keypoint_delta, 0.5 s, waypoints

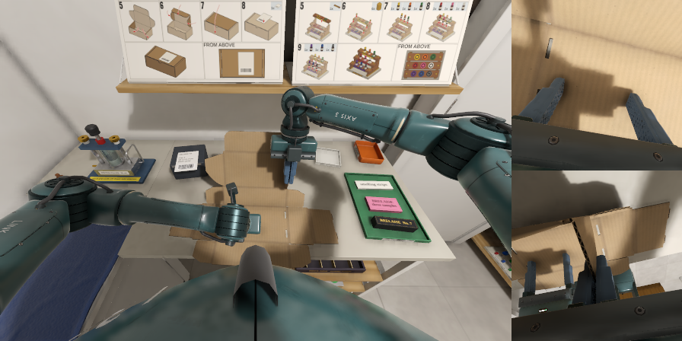R 93 402 358, -1 96 -26, 100 0 -6, 2. L -41 527 287, 2 89 46, 100 0 -5, 80. Base. Head 0 46. Camera 545, 0 72 70, 100 0 0

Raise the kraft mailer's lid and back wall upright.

R500498501504500500496500500 L498512500503502494495501496 B500500500 E500500
